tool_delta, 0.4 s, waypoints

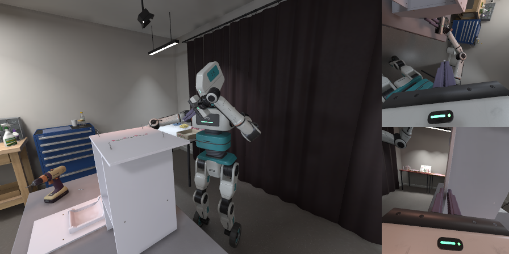R -297 455 954, 62 -1 -78, -78 0 -62, 13. L -39 163 962, -58 55 61, -57 -80 17, 2. Base. Camera 703, -1 22 98, 100 3 0

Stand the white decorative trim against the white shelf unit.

R500500500 L549533512527545534498 B500500500
